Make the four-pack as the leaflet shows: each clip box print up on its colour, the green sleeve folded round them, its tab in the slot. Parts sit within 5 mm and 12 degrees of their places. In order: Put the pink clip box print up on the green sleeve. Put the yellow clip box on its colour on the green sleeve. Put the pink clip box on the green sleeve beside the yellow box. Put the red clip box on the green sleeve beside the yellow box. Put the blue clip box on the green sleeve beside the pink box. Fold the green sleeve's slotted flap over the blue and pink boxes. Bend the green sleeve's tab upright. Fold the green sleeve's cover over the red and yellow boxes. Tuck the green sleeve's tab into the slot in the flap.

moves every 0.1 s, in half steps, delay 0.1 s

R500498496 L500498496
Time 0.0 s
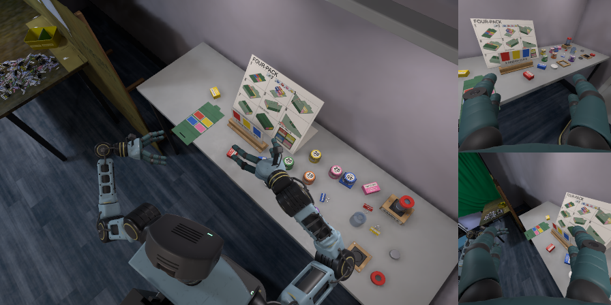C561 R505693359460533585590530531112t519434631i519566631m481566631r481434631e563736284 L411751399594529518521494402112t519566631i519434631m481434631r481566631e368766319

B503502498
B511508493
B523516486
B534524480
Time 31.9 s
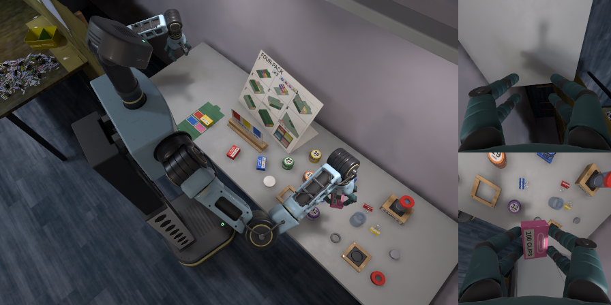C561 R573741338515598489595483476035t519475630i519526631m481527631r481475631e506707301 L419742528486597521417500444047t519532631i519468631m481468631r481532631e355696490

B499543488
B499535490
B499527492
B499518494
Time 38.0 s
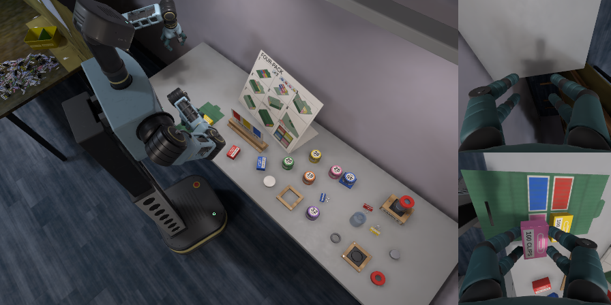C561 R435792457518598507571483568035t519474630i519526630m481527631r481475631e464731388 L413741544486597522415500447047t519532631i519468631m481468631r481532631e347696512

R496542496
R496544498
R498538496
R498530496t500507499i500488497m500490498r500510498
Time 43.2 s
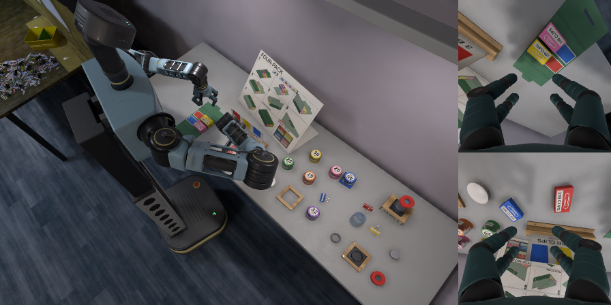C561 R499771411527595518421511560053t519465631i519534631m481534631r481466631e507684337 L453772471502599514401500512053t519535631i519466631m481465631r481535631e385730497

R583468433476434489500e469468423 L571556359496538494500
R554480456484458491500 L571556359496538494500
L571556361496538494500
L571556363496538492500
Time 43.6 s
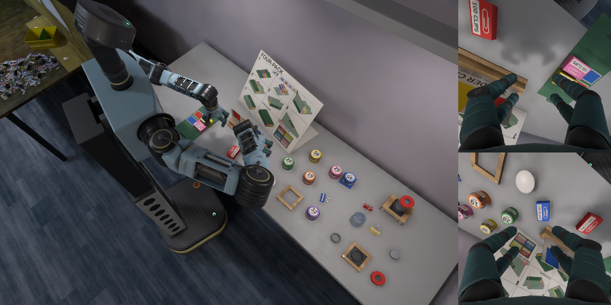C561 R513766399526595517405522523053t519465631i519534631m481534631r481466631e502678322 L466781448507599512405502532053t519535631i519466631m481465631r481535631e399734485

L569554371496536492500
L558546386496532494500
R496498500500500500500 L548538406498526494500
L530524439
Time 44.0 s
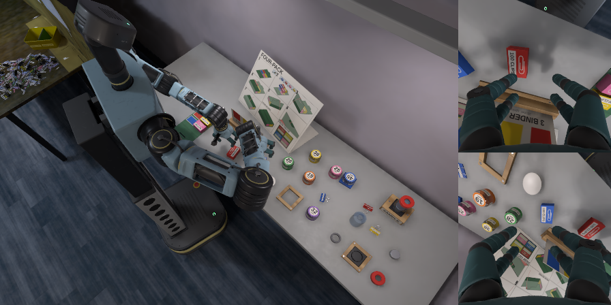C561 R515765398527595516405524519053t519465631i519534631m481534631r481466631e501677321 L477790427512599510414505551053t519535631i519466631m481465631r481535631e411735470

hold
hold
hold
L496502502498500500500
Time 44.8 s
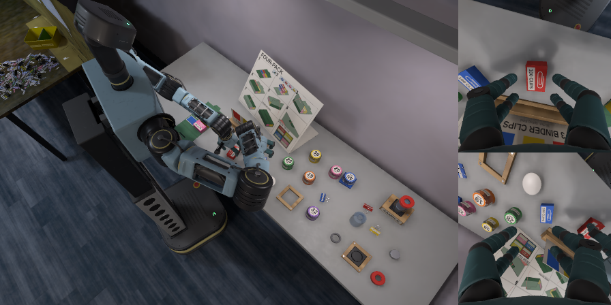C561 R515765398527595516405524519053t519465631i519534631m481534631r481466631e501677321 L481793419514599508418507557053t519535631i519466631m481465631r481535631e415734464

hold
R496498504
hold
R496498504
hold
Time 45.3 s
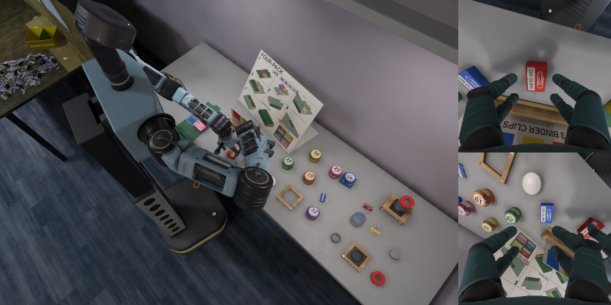C561 R515765398527595516405524519053t519465631i519534631m481534631r481466631e502677322 L481793419514599508418507557053t519535631i519466631m481465631r481535631e415734464

hold
hold
L500514504
L502530508500502500500
L502542508
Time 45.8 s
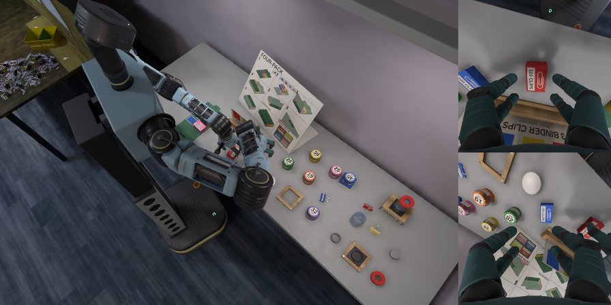C561 R514765398527595516405524519053t519465631i519534631m481534631r481466631e502677322 L482794419514599508418507557053t519535631i519466631m481465631r481535631e415734464

L500546506
L498540502
L498532500
L496520500
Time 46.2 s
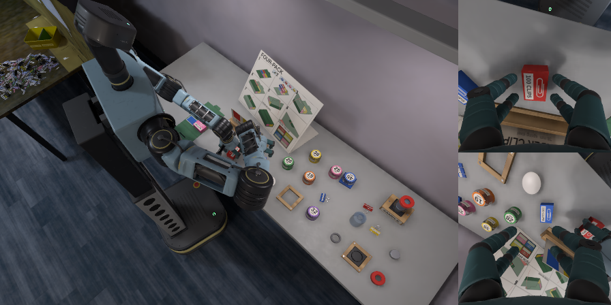C561 R514765398527595516405524519053t519465631i519534631m481534631r481466631e502677322 L482801420514599508418507557053t519535631i519466631m481465631r481535631e415734463

hold
L498502502
Lt500494500i500506500m500506500r500494500
Lt500496500i500502500m500503500r500497500
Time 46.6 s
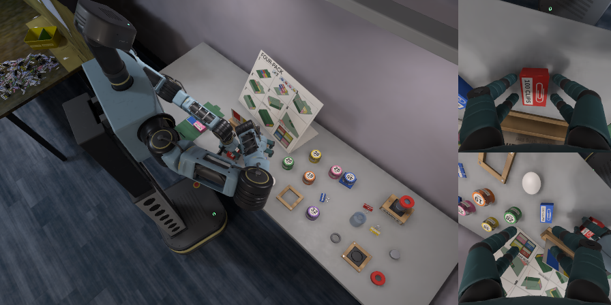C561 R514765398527595516405524519053t519465631i519534631m481534631r481466631e502677322 L482803420514599508418507557053t519535631i519466631m481465631r481535631e415734462

Lt500495500i500507499m500507499r500493499
Lt500496500i500505500m500505500r500495500
Lt500495500i500505500m500505500r500495500
Lt500495500i500504500m500505500r500495500
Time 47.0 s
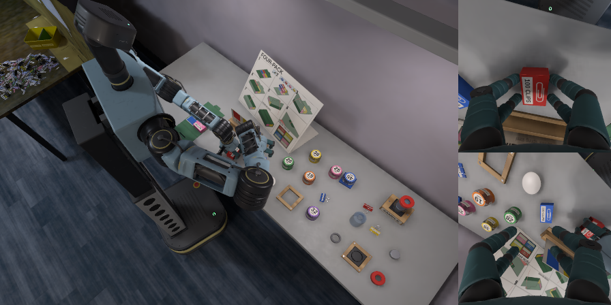C561 R514765398527595516405524519053t519465631i519534631m481534631r481466631e502677322 L482803420514599508418507557041t519528631i519472631m481472631r481528631e415734462

Lt500495500i500505500m500505500r500495500
Lt500498499i500504499m500504499r500497499
Lt500495499i500509498m500509498r500492498
Lt500492497i500514496m500514496r500487496
hold
Lt500492498
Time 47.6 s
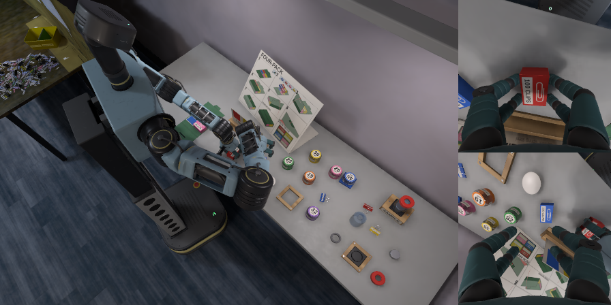C561 R514765398527595516405524519053t519465631i519534631m481534631r481466631e502677322 L482803420514599508418507557035t519526631i519474631m481474631r481526631e415734462

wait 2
L496470500
L492442506500506500500
L473430533500528502500
L449440566500554506500
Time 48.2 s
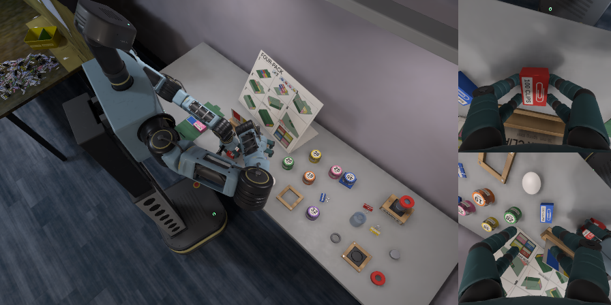C561 R514765398527595516405524519053t519465631i519534631m481534631r481466631e502677322 L482799420514599508419507558035t519526630i519474631m481474631r481526631e415734463

L426462597502578508500
L414482613502594508500
L405494620500600508500
L403500622500604508500
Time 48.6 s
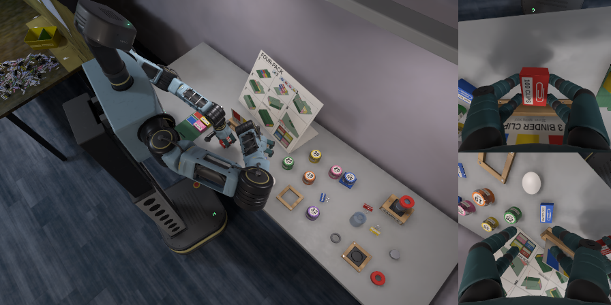C561 R514765398527595516405524519053t519465631i519534631m481534631r481466631e502677322 L473792432513599503443505582035t519526630i519474631m481474631r481526631e407733480

L403500622498604506500
L403502622498604504500
L403502622496604502500
L405502622496604500500
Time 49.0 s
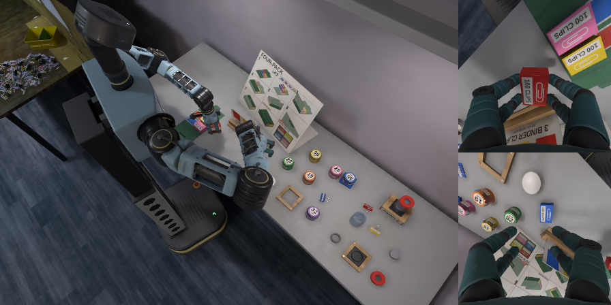C561 R514765398527595516405524519053t519465631i519534631m481534631r481466631e502677322 L458792451510599496496505600035t519526630i519474631m481474631r481526631e394725501

L407500619494602498500
L412500613494596496500
L424500597494582494500
L439500578496566496500
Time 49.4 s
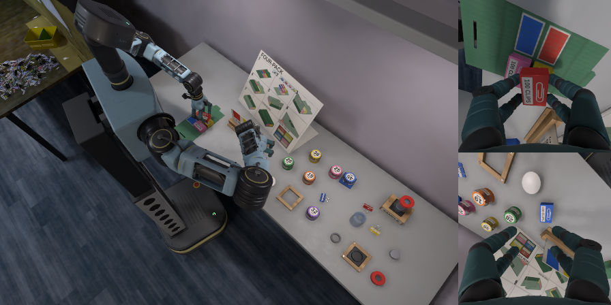C561 R514765398527595516405524519053t519465631i519534631m481534631r481466631e502677322 L443792470506599488550507586035t519526630i519474631m481474631r481526631e379711514

L462500549498542496500
L481498525
L492500510500508500500
hold
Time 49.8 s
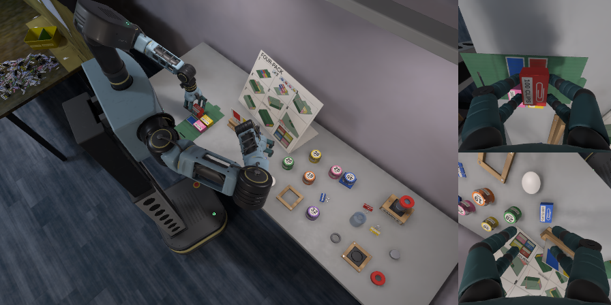C561 R514765399527595516405524519053t519465631i519534631m481534631r481466631e502677322 L436792480505599485573507568035t519526630i519474631m481474631r481526631e371704517

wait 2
L498498498
hold
L500508498
L500524498
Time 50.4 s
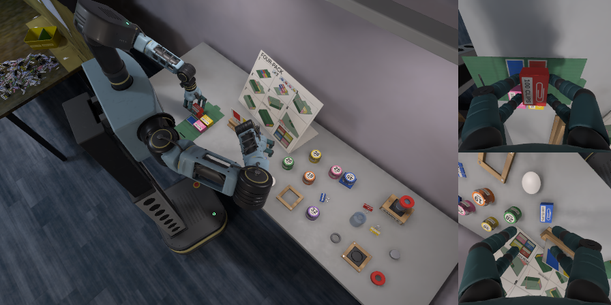C561 R514765398527595516405524519053t519465631i519534631m481534631r481466631e502677322 L435793480504599485574507567035t519526630i519474631m481474631r481526631e371704517

L500540498
L500546498
L500542500
L498534500
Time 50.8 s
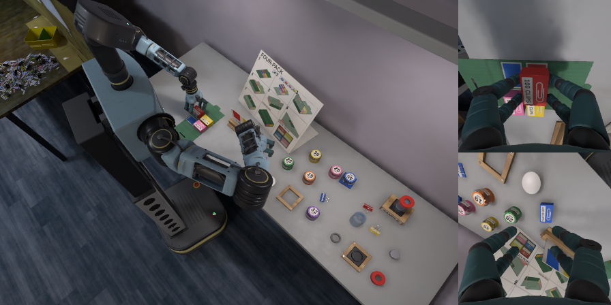C561 R514765398527595516405524519053t519465631i519534631m481534631r481466631e502677322 L436799480504599484574507567035t519526630i519474631m481474631r481526631e372706516

L498524498t500496500i500506499m500507499r500494499
Lt500499500i500499500m500499500r500499500
Lt500502500i500498500m500498500r500502500
Lt500504500i500496500m500496500r500504500
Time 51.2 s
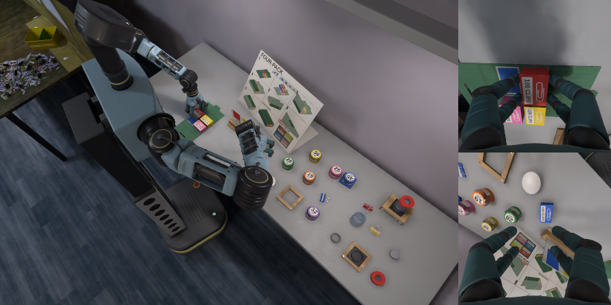C561 R514765398527595516405524519053t519465631i519534631m481534631r481466631e502677322 L436802480504599484574507567037t519526631i519473631m481473631r481526631e373708515

Lt500504500i500497500m500497500r500504500
hold
Lt500502500i500498500m500498500r500502500
Lm500498500r500502500
hold
Lt500501500i500499500
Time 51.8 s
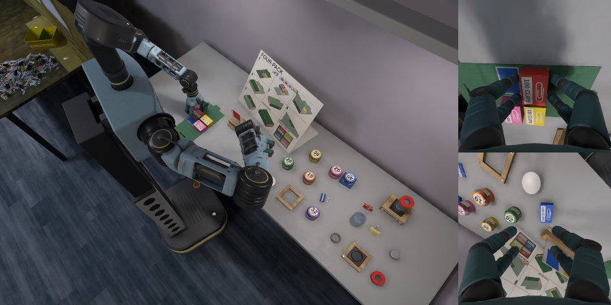C561 R514765398527595516405524519053t519465631i519534631m481534631r481466631e502677322 L436803480504599485574507567046t519531631i519469631m481469631r481531631e373708515

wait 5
L500500498
hold
hold
hold
R500532504492500510500 L500468500500498500500
R500566512481500521500 L502442502500492500500
R503606518471500533500 L518436511502468504500
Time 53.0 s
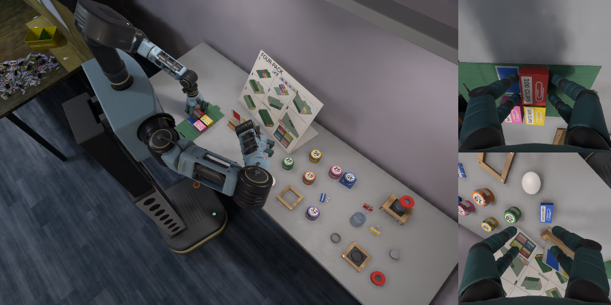C561 R514766398526595515405523519053t519465631i519534631m481534631r481466631e502678322 L436802480504599485574507567047t519532631i519469631m481469631r481531631e373708515

R503626524467500539500 L537454519504440508500
R503624524467500537500 L551480526506414512500
R501604520473500531500 L559498528508402512500
R498566512483500519500 L561508530508396510500
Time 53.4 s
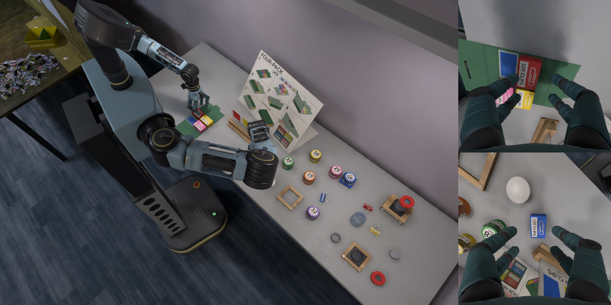C561 R515785401507600498402507516053t519465631i519534631m481534631r481466631e508684341 L441794483505599487553508584047t519532631i519469631m481469631r481531631e374707516

R496532504 L561512530508396508500
R496510500 L561512528508394506500
L563514528510394506500
L561514528510398504500
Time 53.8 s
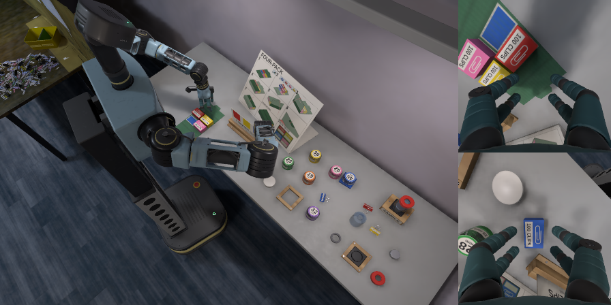C561 R514793403498600491401500516053t519465631i519534631m481534631r481466631e508689349 L451795488504600494499506600047t519532631i519469631m481469631r481531631e381712514

L559514528508402502500e549526476
L549512524508416498500e541518480
L539508520506432498500
L524504513504456498500
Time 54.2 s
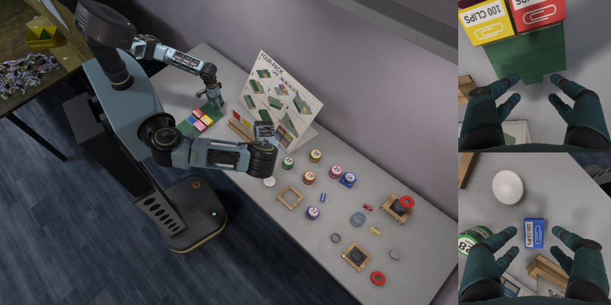C561 R515793403499600491401500516053t519465631i519534631m481534631r481466631e508690349 L460798493503600501447501585047t519532631i519469631m481468631r481531631e388716510

hold
hold
hold
hold
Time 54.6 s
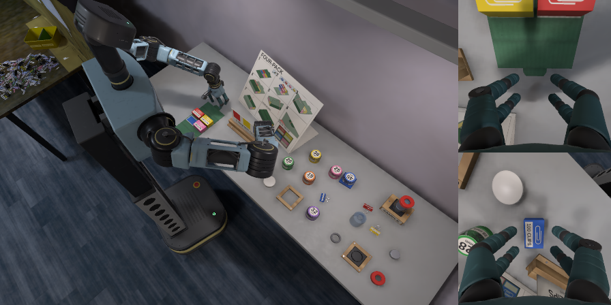C561 R514793403499600491401500516053t519465631i519534631m481534631r481466631e508689349 L463799495504600503432500573047t519532631i519469631m481468631r481531631e391718508

hold
hold
hold
R500498496
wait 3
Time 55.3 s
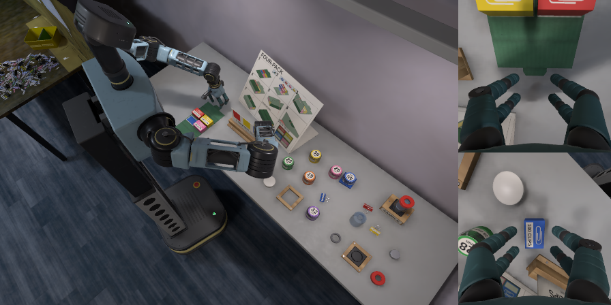C561 R515793403499600491401500516053t519465631i519534631m481534631r481466631e508689349 L464799495504600503432500573047t519532631i519469631m481468631r481531631e391718508

R498500500
hold
R498502500
R498514502500502500500
R500530502
R500542502500504500500
